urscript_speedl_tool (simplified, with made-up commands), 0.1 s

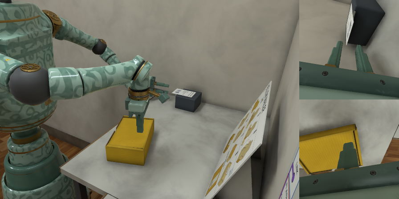R -30 411 626, 1 100 -1, -17 0 -99, 0. L 100 478 1139, 98 9 -19, -8 100 3, 29. Base. Camera 1335, 0 43 90, 100 -1 0

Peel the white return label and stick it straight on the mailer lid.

right: speedl(in_tool([0.000, 0.000, 0.000, 0.00, 0.00, 0.00]), a=5)
right: rq_move(255)
left: speedl(in_tool([0.029, -0.009, 0.083, 0.00, 0.00, 0.00]), a=5)
left: rq_move(188)
set_base([0.000, 0.000, 0.00])
